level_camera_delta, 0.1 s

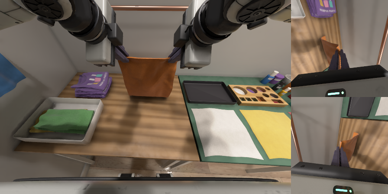R 98 186 341, -11 72 68, -3 68 -73, 3. L -77 185 349, 17 73 67, 4 -68 73, 8. Base. Head 0 50. Camera 1279, 0 77 64, 100 0 0

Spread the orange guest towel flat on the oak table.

R500512484495500500497 L499513483495500500498 B500500500
